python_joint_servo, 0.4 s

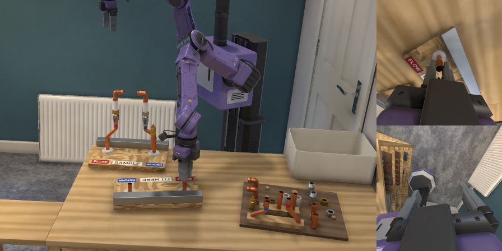R joints 163 -16 -48 88 60 -112 -7, 421 -409 423, 0 0 -100, 0 -100 0, 94. L joints 126 -6 -47 98 69 -63 72, 457 486 90, 0 0 -100, 87 49 0, 18. Torso joints 691. Base. Camera 1100 1671 878, -44 -80 -41, -89 46 4
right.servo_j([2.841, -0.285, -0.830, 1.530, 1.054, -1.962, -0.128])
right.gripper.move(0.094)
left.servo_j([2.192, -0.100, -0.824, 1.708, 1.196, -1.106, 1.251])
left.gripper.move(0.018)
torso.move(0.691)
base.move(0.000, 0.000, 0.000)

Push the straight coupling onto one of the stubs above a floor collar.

right.servo_j([2.840, -0.285, -0.829, 1.529, 1.054, -1.963, -0.127])
left.servo_j([2.170, -0.087, -0.810, 1.702, 1.201, -1.077, 1.235])
left.gripper.move(0.000)
